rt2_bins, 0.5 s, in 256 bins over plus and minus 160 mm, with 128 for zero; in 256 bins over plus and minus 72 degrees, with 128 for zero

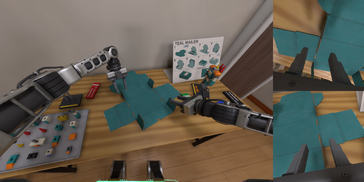R 419 -217 857, 71 41 -57, 49 -87 0, 45. L 499 91 855, -37 -20 -91, 49 -87 0, 45. Base. Head 0 48. Camera 119 0 1262, 67 0 -74, 0 -100 0

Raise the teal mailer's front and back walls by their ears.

0 128 128 128 128 128 128 151 140 132 128 126 131 128 152 128 128 128 128 128
